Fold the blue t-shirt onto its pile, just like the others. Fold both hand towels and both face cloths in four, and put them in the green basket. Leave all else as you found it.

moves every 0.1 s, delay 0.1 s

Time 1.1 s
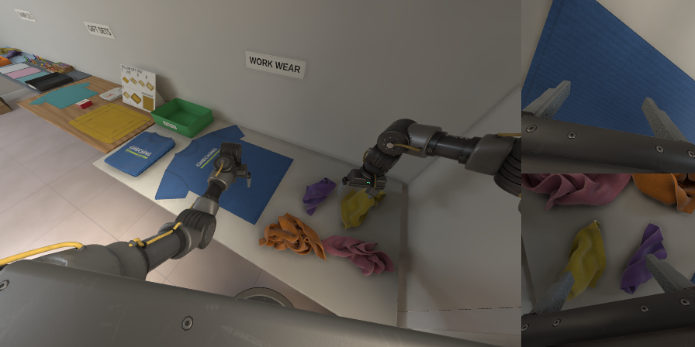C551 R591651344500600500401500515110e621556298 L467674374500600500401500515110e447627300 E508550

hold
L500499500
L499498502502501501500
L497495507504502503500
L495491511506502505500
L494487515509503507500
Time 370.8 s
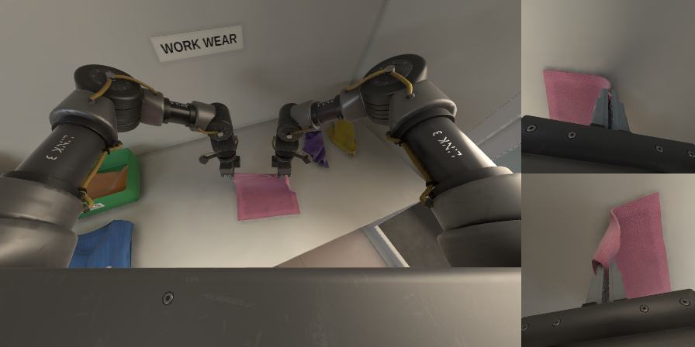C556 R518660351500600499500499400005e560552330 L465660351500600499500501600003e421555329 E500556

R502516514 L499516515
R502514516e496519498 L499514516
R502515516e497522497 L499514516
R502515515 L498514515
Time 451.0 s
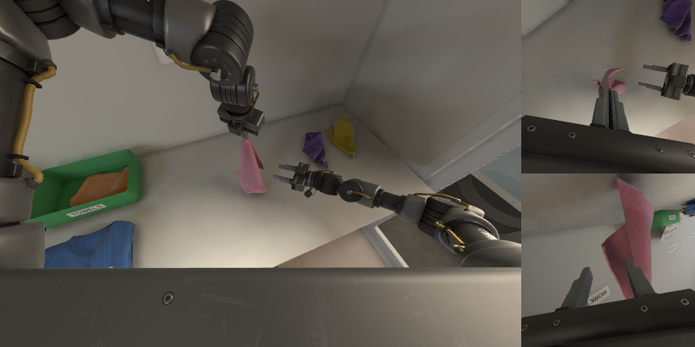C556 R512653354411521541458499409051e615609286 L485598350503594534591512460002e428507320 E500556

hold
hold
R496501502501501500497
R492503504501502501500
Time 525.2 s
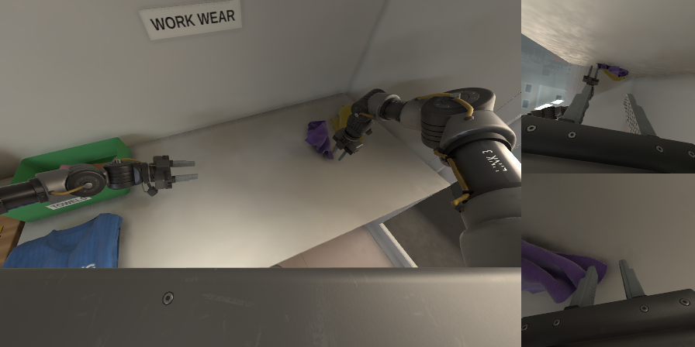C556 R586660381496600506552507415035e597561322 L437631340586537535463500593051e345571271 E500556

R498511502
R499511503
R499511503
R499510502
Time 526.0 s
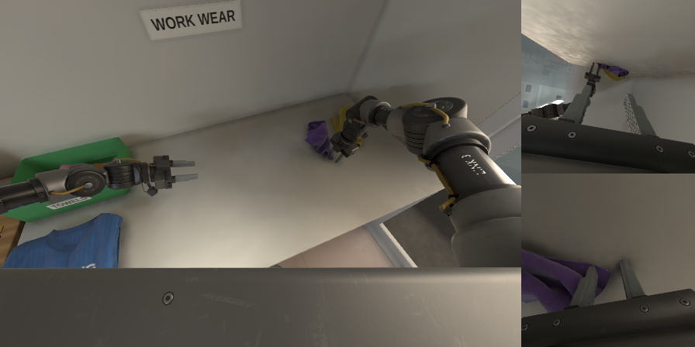C556 R586666383496600506552508415035e592566324 L437631341586537535463500593051e345571271 E500556

R499503501500500500493
R499503502501500500487
R498503503502499501500
R499503503502500501490
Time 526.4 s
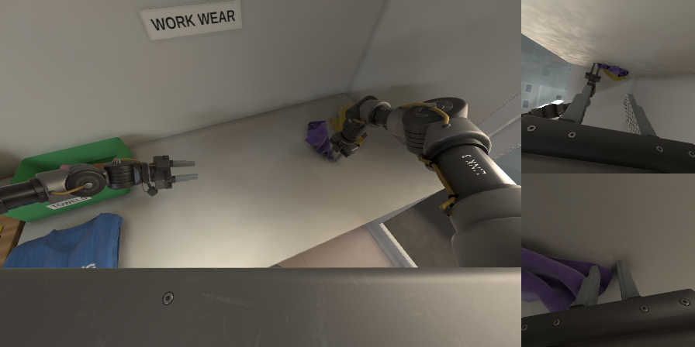C556 R585666384495600508552509415021e593566323 L437631340586537534463500593051e346571271 E500556

R499502502501500501500
R499502502500500500493
R498502503500500500500
R498503503
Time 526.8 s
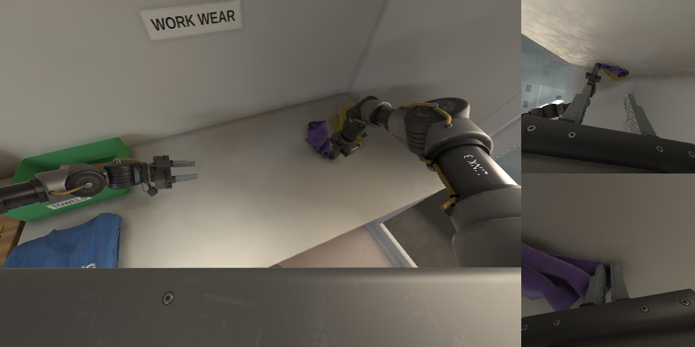C556 R585666385495599509552511415009e592566323 L437631340586537534463500593051e345571271 E500556

hold
hold
R500502500500500500495
R500502500500500500495
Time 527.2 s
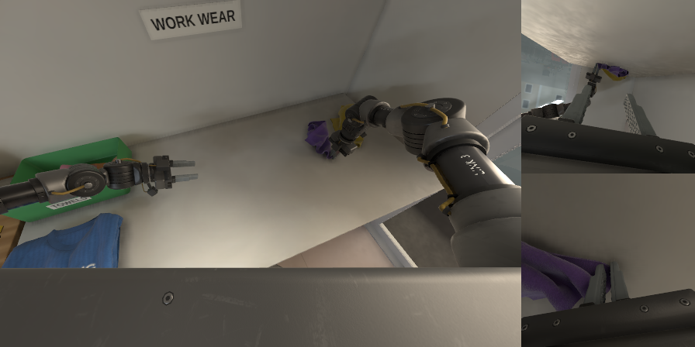C556 R584666385494599509552511415003e592567324 L437631340586537534463500593051e345571271 E500556

hold
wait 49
R500498500
R499493500499500501500
R497485501500501501500
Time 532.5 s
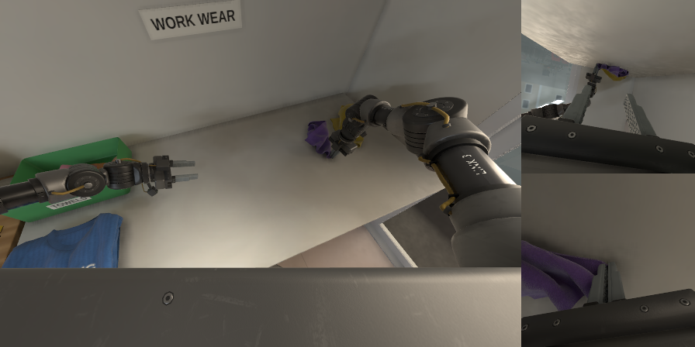C556 R584665385494599509551511415003e592566323 L437631340586537534463500593051e345571271 E500556

R495479501500502502500
R493475501500502502500 L500500499
R493475501500502502500
R491475500500502502500
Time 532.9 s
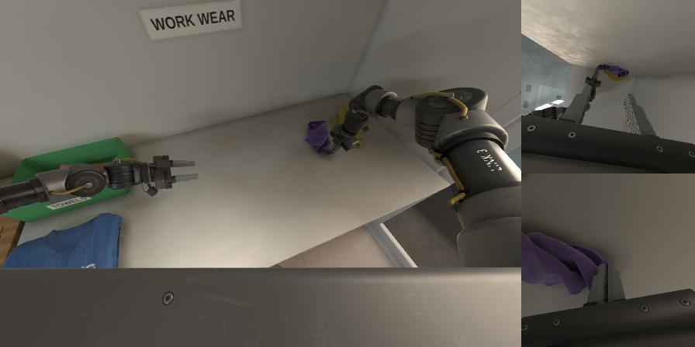C556 R581655386492599510549512414003e595559323 L437631340586537534463500593051e345571271 E500556

R491475500499502502500
R489473500499502503500
R488473499499502503500
R486471499500503504500
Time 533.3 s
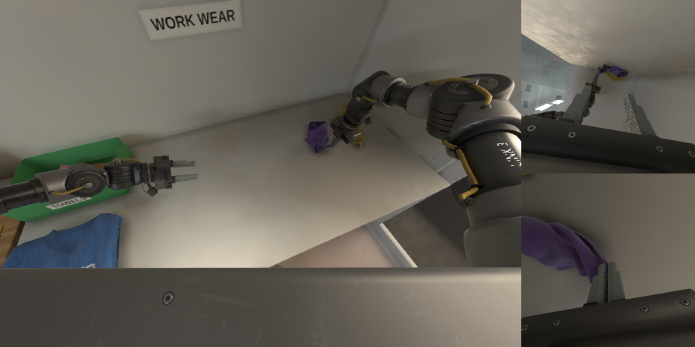C556 R577644385488599509546513412003e597552323 L437631340586537534463500593051e345571271 E500556

R484470499499504504500
R482469498499504504500
R480469498499503504500
R479468497499503504500e502478498
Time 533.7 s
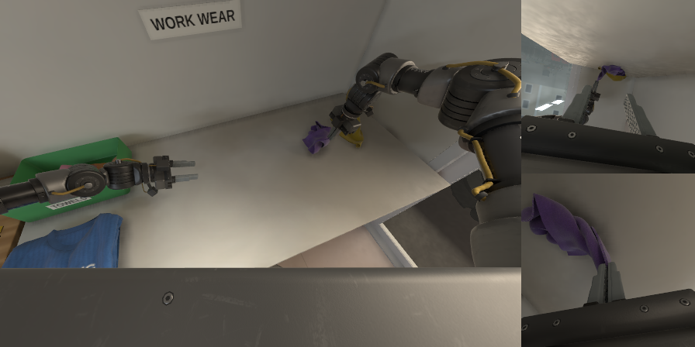C556 R569632385483598509540515410003e599545322 L437631340586537534463500593051e345571271 E500556

R478467496499504504500e501480498
R476467495499504504500e500482498
R476468495499504504500
R476470494499503504500
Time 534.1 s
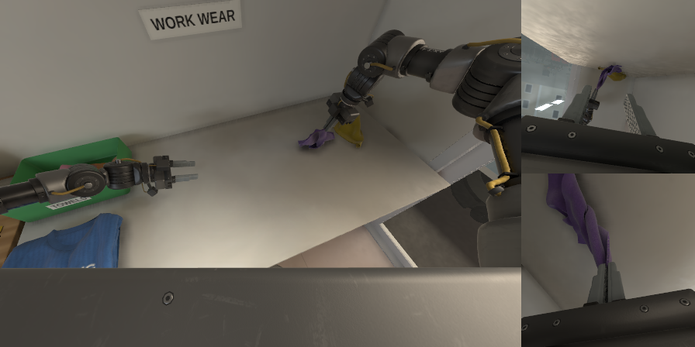C556 R560618383478597509534516407003e599537321 L437631340586537534463500593051e345571271 E500556

R476471494499503504500
R476472493499503504500
R477473491499504503500
R476473488499504503500
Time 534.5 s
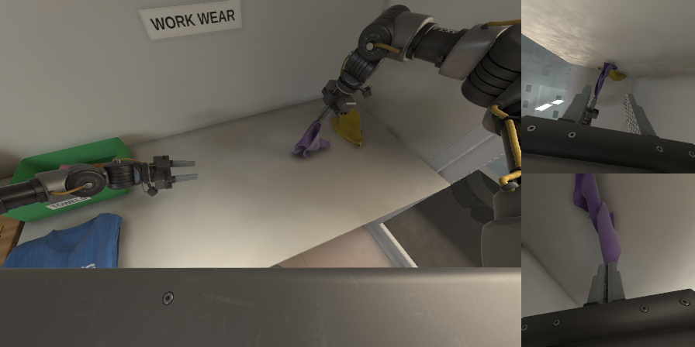C556 R550606380474596509529517406002e598532320 L437631340586537534463500593051e345571271 E500556

R476473486499503504500
R476473484499503504500
R477474481498503504500e502484495
R476474479498503504500e501480494
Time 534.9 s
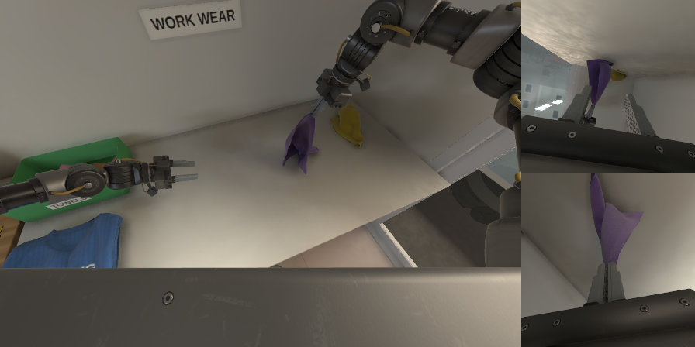C556 R540595373470595509523517404002e599527319 L437631340586537534463500593051e345571271 E500556

R475475479498504504500e502483494
R475476478498504504500
R476477479498503504500
R476479481498503504500
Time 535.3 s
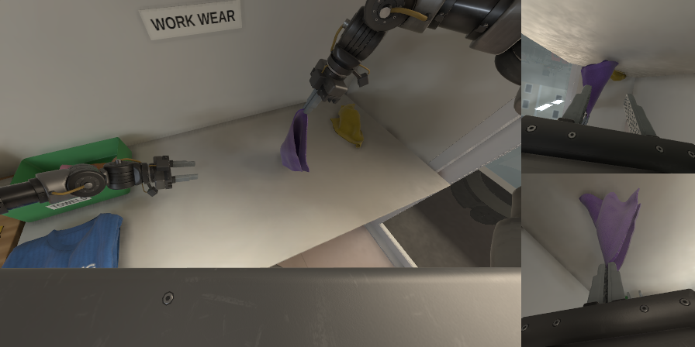C556 R529585365465593509517516403002e600521317 L437631340586537534463500593051e345571271 E500556

R475481482499503504500
R475483484499503503500
R476485487498503503500
R477488490498503504500
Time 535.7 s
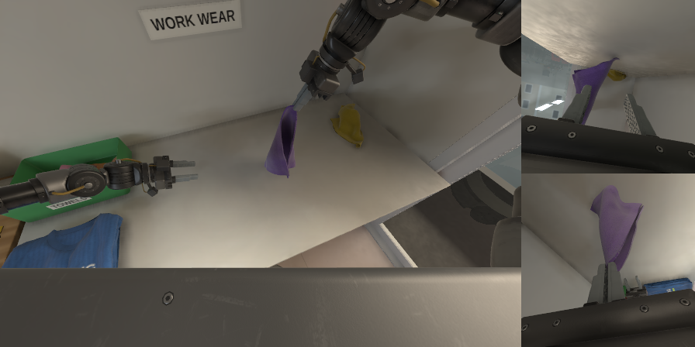C556 R519578358461592509512514402002e597519317 L437631340586537534463500593051e345571271 E500556

R477489491498503504500
R478489492498503503500
R479489493499503503500
R478490494499503503500
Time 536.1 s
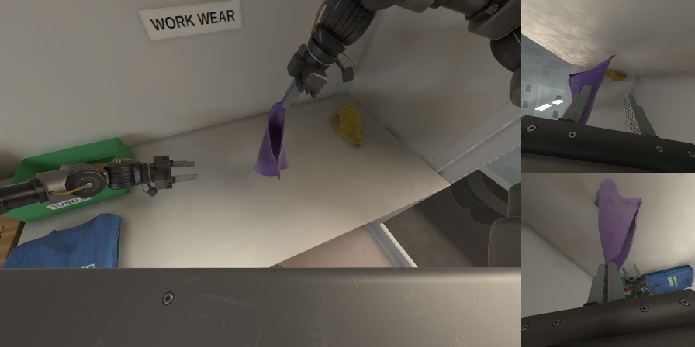C556 R510573355457590509507513401002e593518318 L437631340586537534463500593051e345571271 E500556

R478491494498503503500
R479492496498503503500
R479493497499503504500
R480495497499503504500e489499503
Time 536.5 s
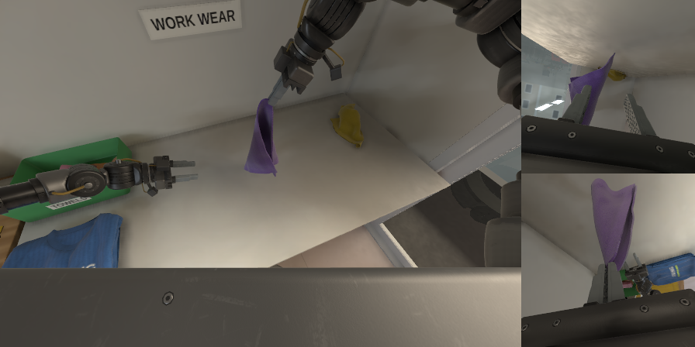C556 R501570353454588509502511401002e588517320 L437631340586537534463500593051e345571271 E500556

R481496498499503503500e489497502
R484496499499502502500
R488498500499502502500
hold
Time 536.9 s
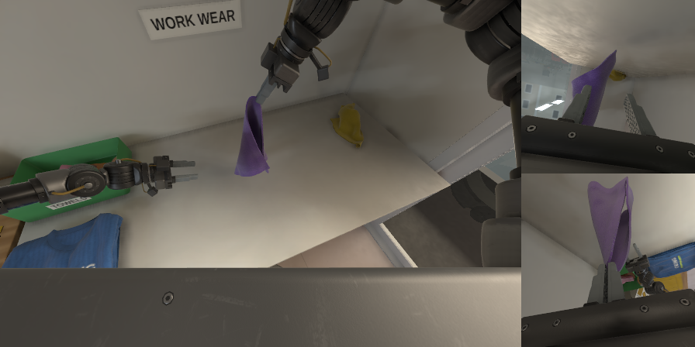C556 R494569352451587509498509400002e584517321 L437631340586537534463500593051e346571271 E500556

hold
hold
hold
hold
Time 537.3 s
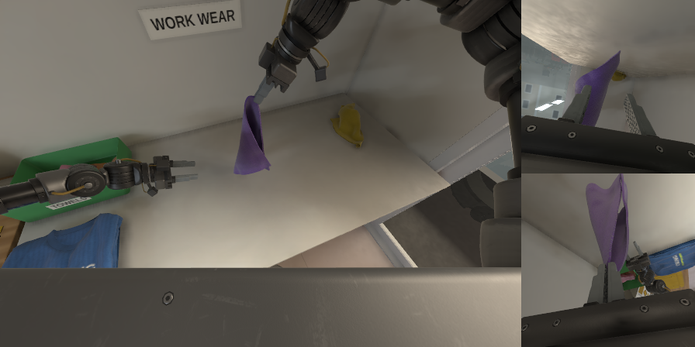C556 R493569352451586509498509400002e583517321 L437631340586537534463500593051e345571271 E500556

R499500500
hold
hold
hold
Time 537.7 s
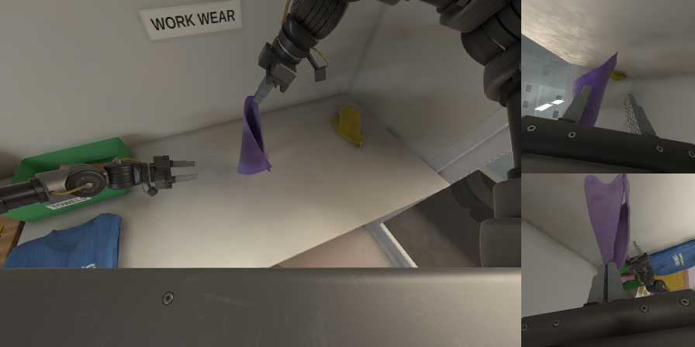C556 R493569353451587509498509400002e583517321 L437631340586537534463500593051e345571271 E500556

hold
hold
hold
hold
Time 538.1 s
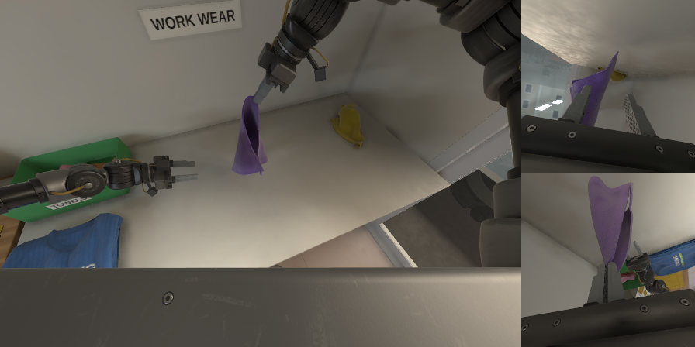C556 R493569353451587509498509400002e583517321 L437631340586537534463500593051e345571271 E500556

hold
hold
hold
hold
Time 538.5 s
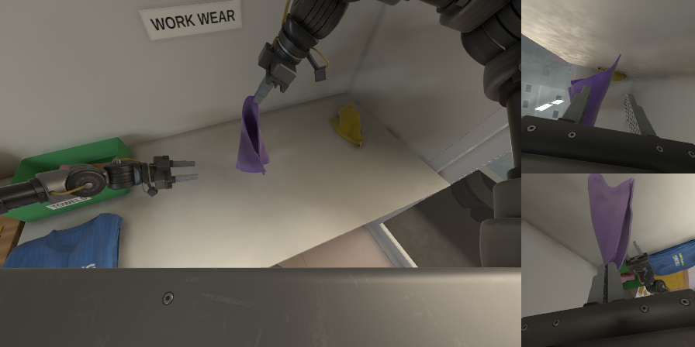C556 R493569353451587509498509400002e583517321 L437631340586537534463500593051e345571271 E500556

hold
hold
hold
hold
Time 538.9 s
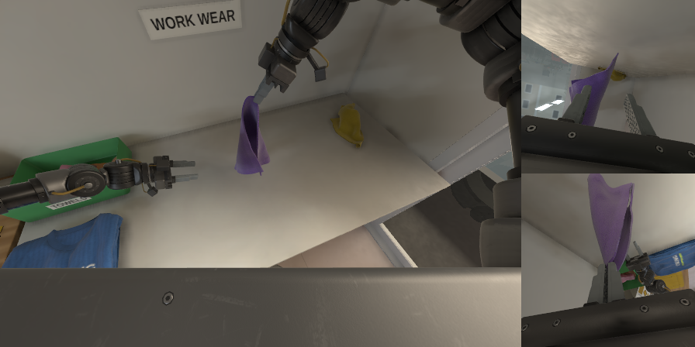C556 R493569353451587509498509400002e583517321 L437631340586537534463500593051e345571271 E500556

hold
hold
hold
hold
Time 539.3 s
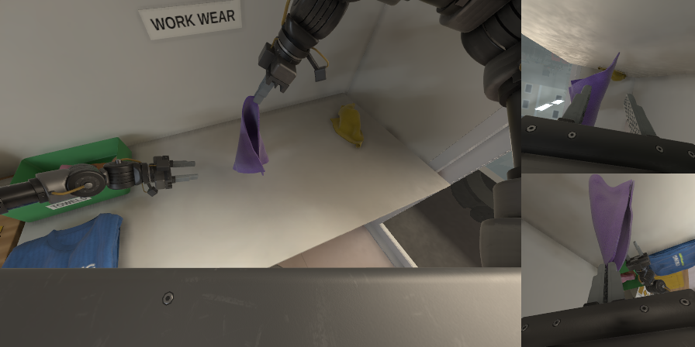C556 R493569353451587509498509400002e583517321 L437631340586537534463500593051e345571271 E500556

hold
hold
hold
hold
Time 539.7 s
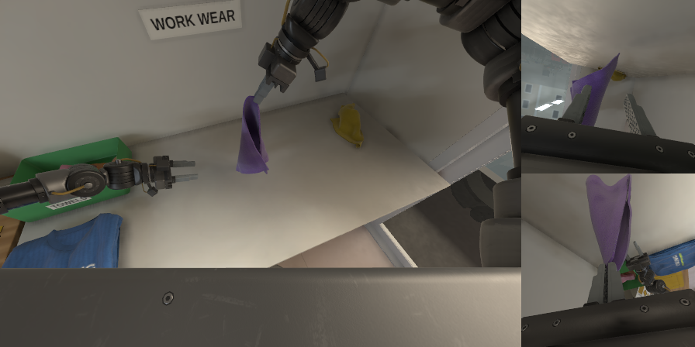C556 R493569353451587509498509400002e583517321 L437631340586537534463500593051e345571271 E500556

hold
hold
hold
hold
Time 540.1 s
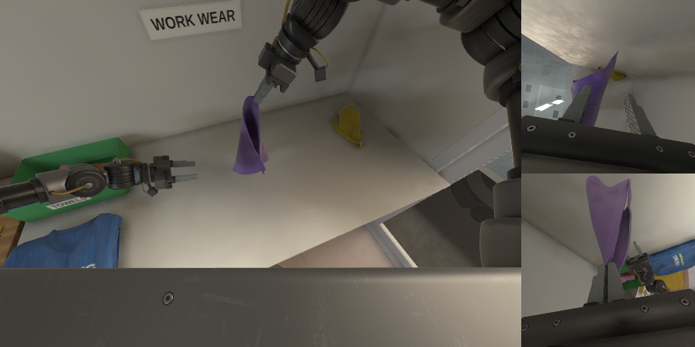C556 R493569353451587509498509400002e583517321 L437631340586537534463500593051e345571271 E500556

hold
hold
hold
hold
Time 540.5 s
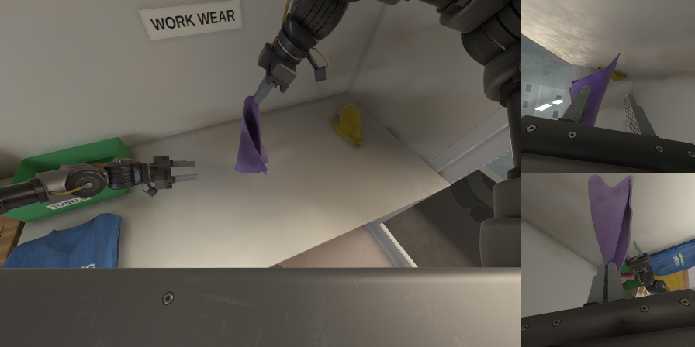C556 R493569353451587509498509400002e583517321 L437631340586537534463500593051e345571271 E500556

hold
hold
hold
hold
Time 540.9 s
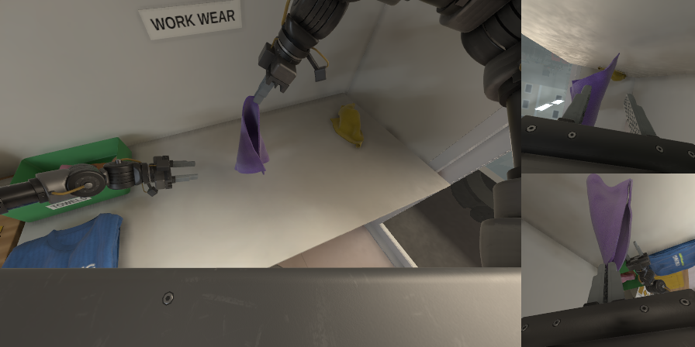C556 R493569353451587509498509400002e583517321 L437631340586537534463500593051e345571271 E500556

hold
hold
hold
hold
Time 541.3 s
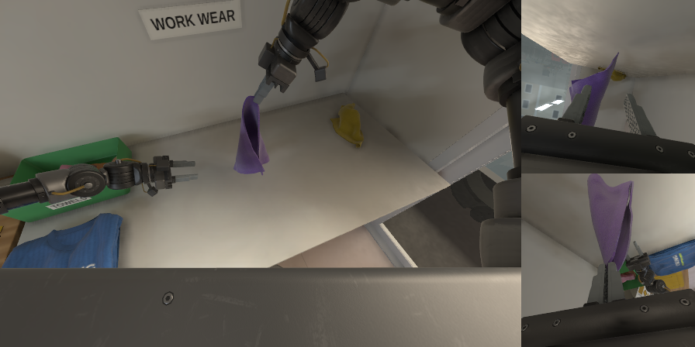C556 R493569353451587509498509400002e583517321 L437631340586537534463500593051e345571271 E500556

hold
hold
hold
hold
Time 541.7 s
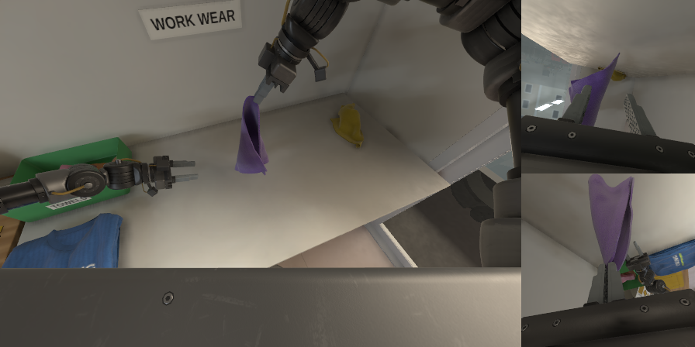C556 R493569353451587509498509400002e583517321 L437631340586537534463500593051e345571271 E500556

hold
hold
hold
hold
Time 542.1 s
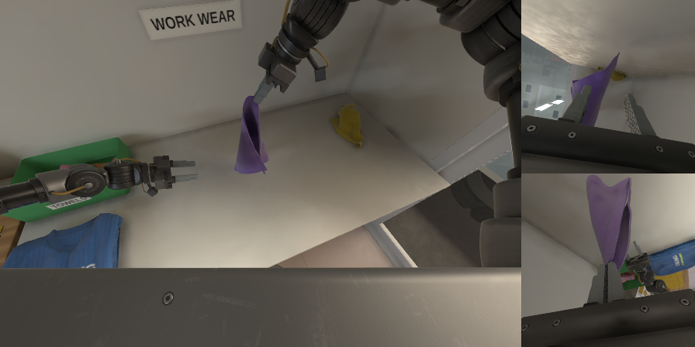C556 R493569353451587509498509400002e583517321 L437631340586537534463500593051e345571271 E500556

hold
hold
hold
hold
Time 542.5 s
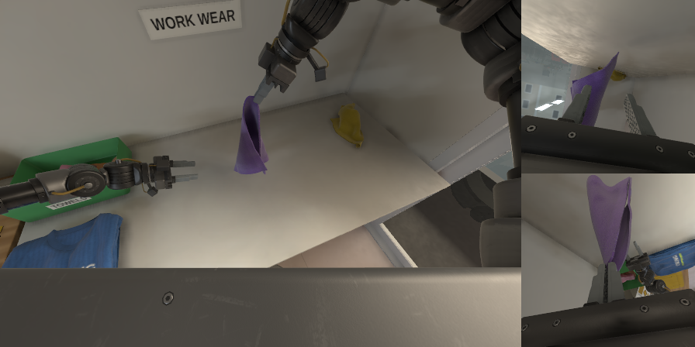C556 R493569353451587509498509400002e583517321 L437631340586537534463500593051e345571271 E500556

hold
hold
hold
hold
hold
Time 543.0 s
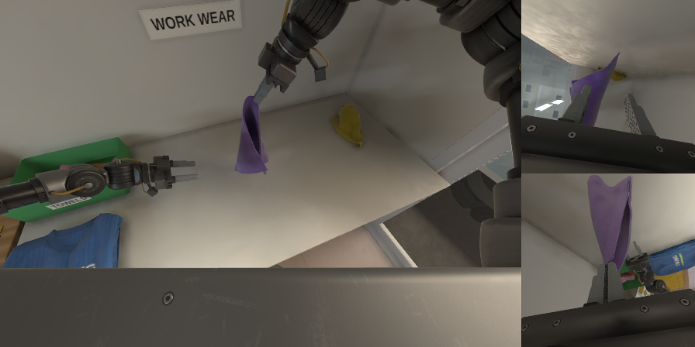C556 R493569353451587509498509400002e583517321 L437631340586537534463500593051e345571271 E500556

hold
hold
hold
hold
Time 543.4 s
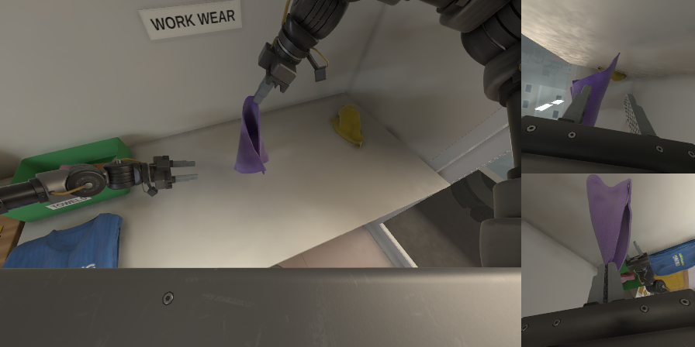C556 R493569353451587509498509400002e583517321 L437631340586537534463500593051e345571271 E500556

hold
hold
hold
hold
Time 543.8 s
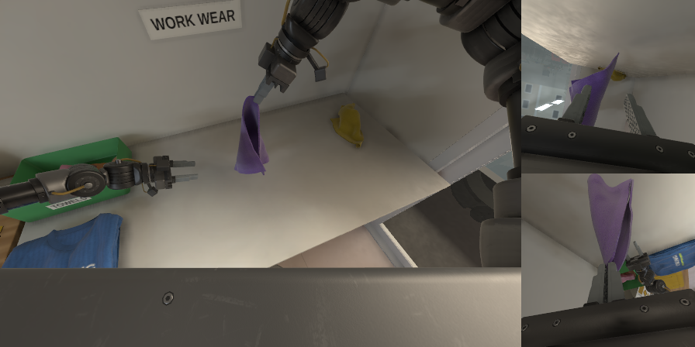C556 R493569353451587509498509400002e583517321 L437631340586537534463500593051e345571271 E500556

R501499499498502500500
R501499499496505501500
R502499499494509502500
R502499500493511502500
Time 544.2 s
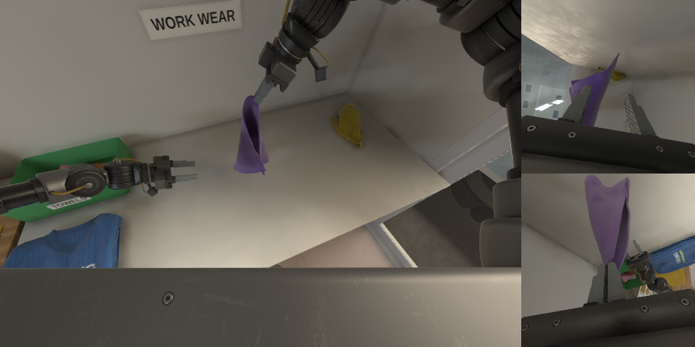C556 R494568352450586508491504400002e584518321 L437631340586537534463500593051e345571271 E500556

R503498500492512502500
R502498499491512503500
R502499499492512503500
R502499499492512503500
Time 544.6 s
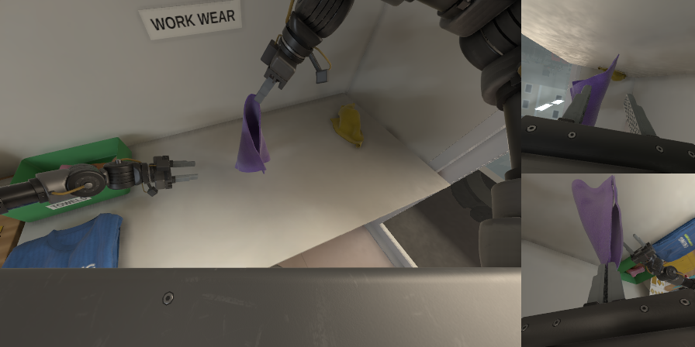C556 R494568352448585506474492404002e585520322 L437631340586537534463500593051e345571271 E500556

R502499499492512502500
R502499499491512502500
R502499499491512503500
R502499499492512503500
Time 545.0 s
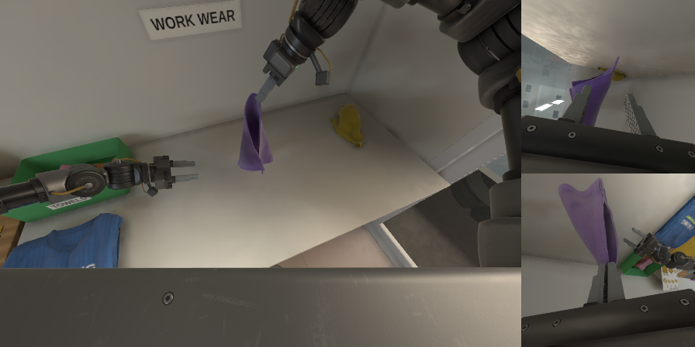C556 R495568352446584505458479412002e587522322 L437631340586537534463500593051e345571271 E500556

R502499499492512502500
R502500499492512502500
R502500499491512503500
R502500499490511503500
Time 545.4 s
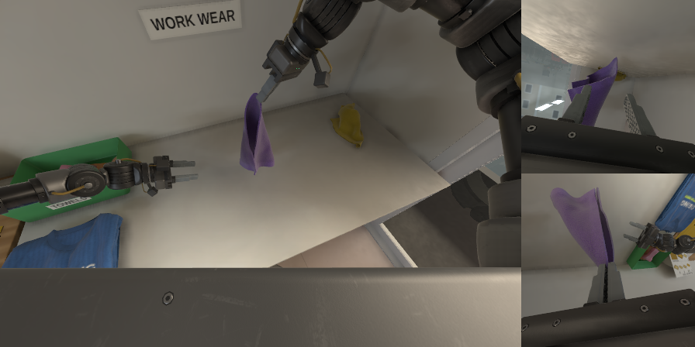C556 R496567352444583505445467423002e589524322 L437631340586537534463500593051e345571271 E500556

R502500499490511502500
R502500499490511502500
R502500498491511502500
R503500498491511502500
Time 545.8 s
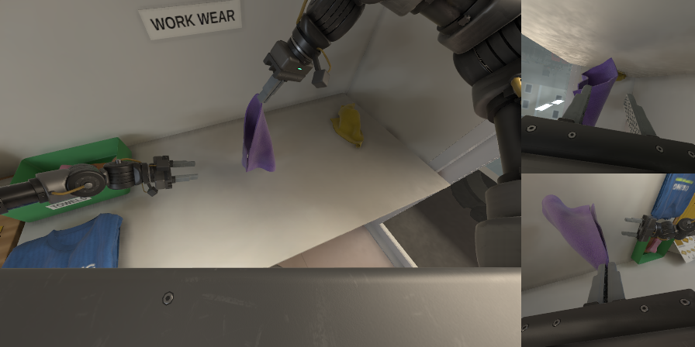C556 R497567351442582502435455439002e590527323 L437631340586537534463500593051e345571271 E500556

R503500499490511502500
R502500499490510502500
R502500499490510503500e505503499
R502500499490511503500
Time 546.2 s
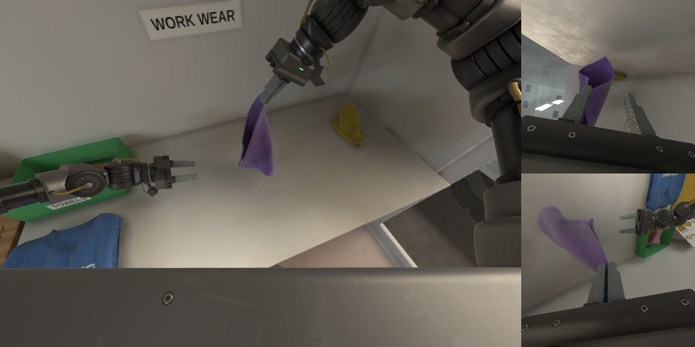C556 R498568351440580500428446456002e592529322 L437631340586537534463500593051e345571271 E500556

R502500499490511502500
R502500499490511502500
R501500499490511502500
R501501500491510502500
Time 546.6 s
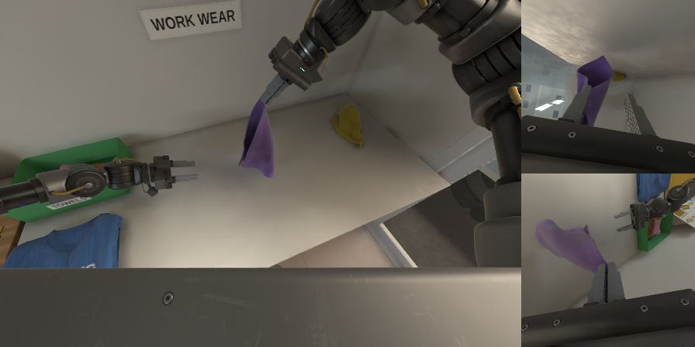C556 R498568350437578498425438477002e593532323 L437631340586537534463500593051e345571271 E500556

R500501500494507502500
R500503500496505501500
R500506499
R500509499
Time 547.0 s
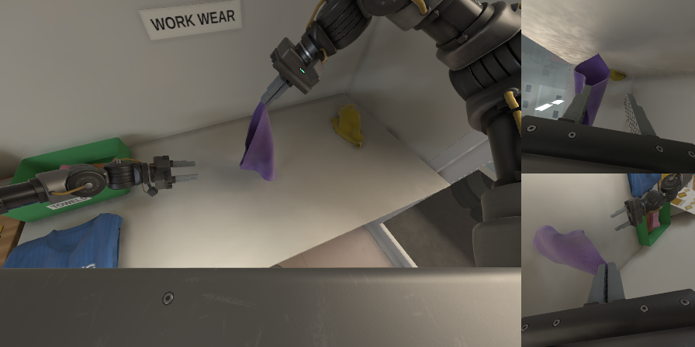C556 R498569350436577498424436487002e594534323 L437631340586537534463500593051e345571271 E500556

R500511499
R500512500
R501510500
R501507500
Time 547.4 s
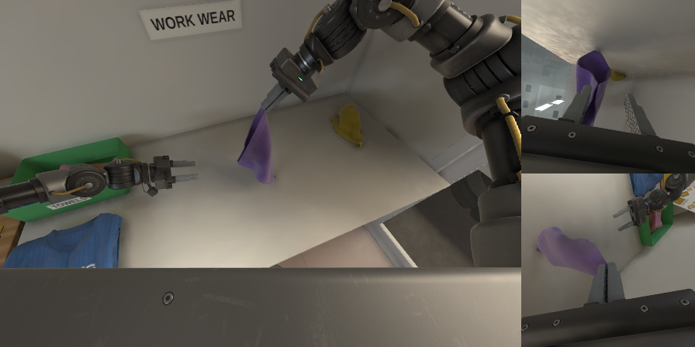C556 R498574350436577498424436487002e595538323 L437631340586537534463500593051e345571271 E500556

R500504500
hold
hold
hold
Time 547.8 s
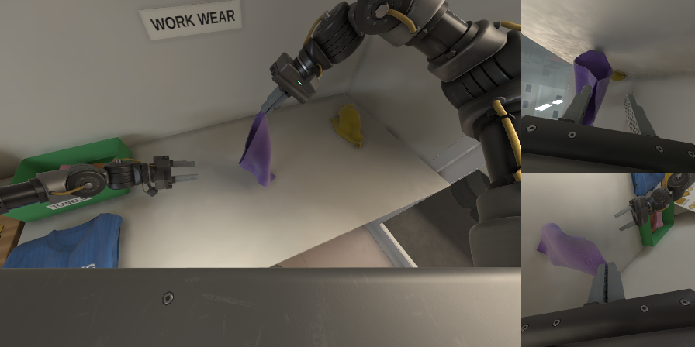C556 R498575350436577498424436487002e595538323 L437631340586537534463500593051e345571271 E500556

hold
hold
hold
hold
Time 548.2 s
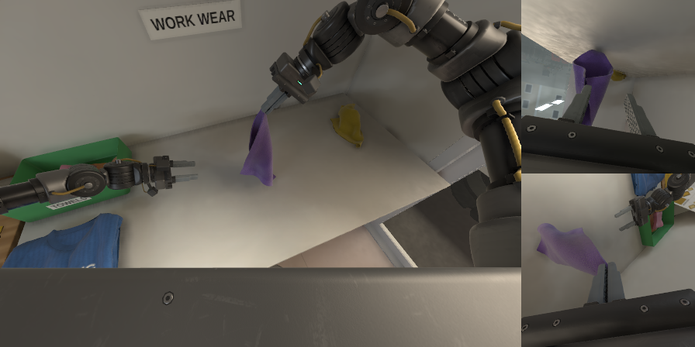C556 R498575350436577498424436487002e595538323 L437631340586537534463500593051e345571271 E500556

hold
hold
hold
hold
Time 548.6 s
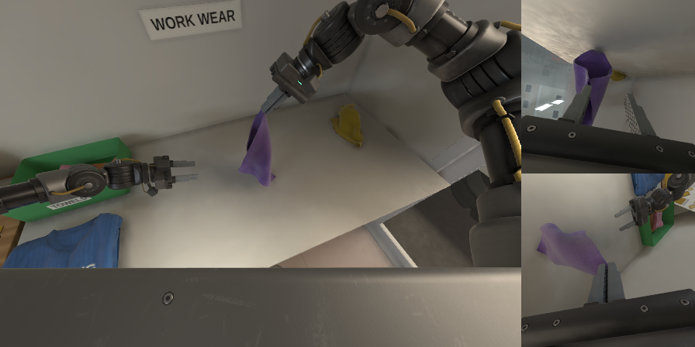C556 R498575350436577498424436487002e595538323 L437631340586537534463500593051e345571271 E500556

hold
hold
hold
hold
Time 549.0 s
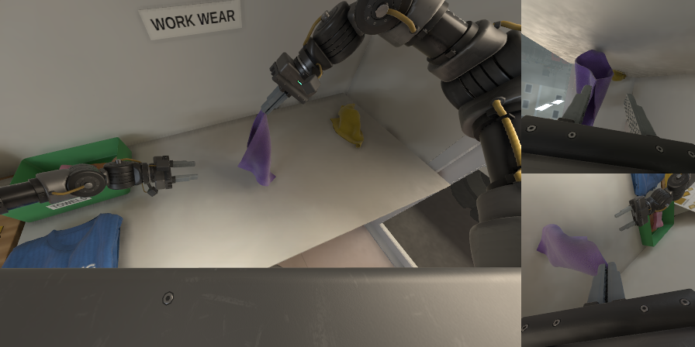C556 R498575350436577498424436487002e595538323 L437631340586537534463500593051e345571271 E500556

hold
hold
hold
hold
